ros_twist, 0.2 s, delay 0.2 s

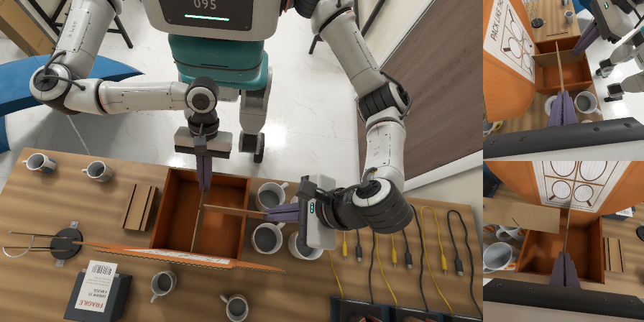R 474 16 931, 52 -2 -85, -3 -100 0, 2. L 545 191 1001, -1 -50 -87, -100 3 0, 2. Base. Camera 629 123 1559, -35 -2 -94, -11 99 2

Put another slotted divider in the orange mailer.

right_twist: {linear: {x: 0.002, y: 0.001, z: -0.113}, angular: {x: 0.00, y: 0.00, z: 0.00}}
right_gripper: {position: 0.000}
left_twist: {linear: {x: 0.002, y: -0.173, z: -0.008}, angular: {x: 0.00, y: 0.00, z: 0.00}}
left_gripper: {position: 0.000}
cmd_vel: {linear: {x: 0.000, y: 0.000}, angular: {z: 0.00}}
